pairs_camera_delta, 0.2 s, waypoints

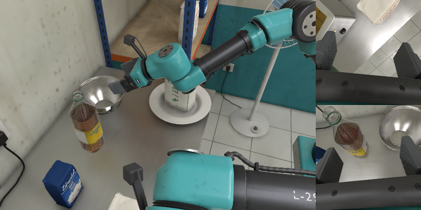R -118 -86 817, -84 20 51, 26 -68 69, 94. L -45 230 446, -35 37 86, 93 5 36, 94. Camera 820, -1 -69 -72

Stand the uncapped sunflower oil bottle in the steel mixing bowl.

R: position x=-39 y=+16 z=-25 rotation rx=+1.7 ry=-6.4 rz=+0.9 | L: position x=+0 y=+0 z=+0
